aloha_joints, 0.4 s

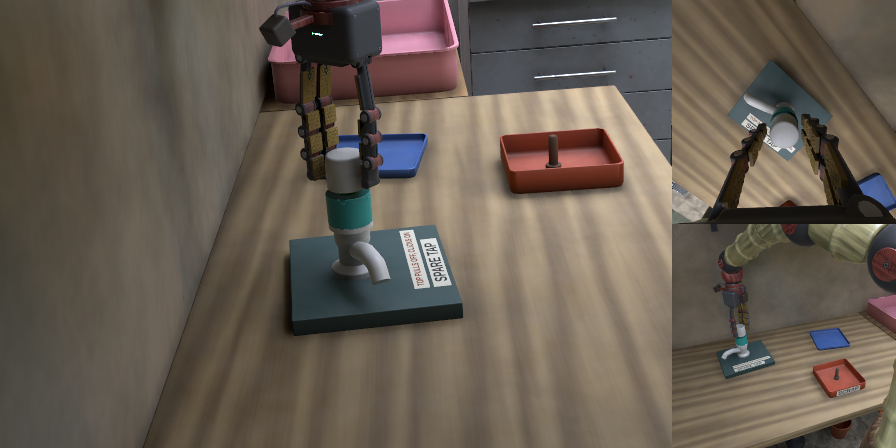R joints -35 56 13 49 0 61 151, 690 462 150, 1 1 -100, 89 -45 0, 56. Torso joints 312. Camera 341 1534 559, 30 -87 -39, -95 -29 -9
[-0.608, 0.972, 0.229, 0.858, 0.008, 1.059, 2.644, 0.43, 0.312]

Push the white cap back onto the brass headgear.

[-0.608, 0.942, 0.211, 0.859, 0.008, 1.106, 2.645, 0.43, 0.312]
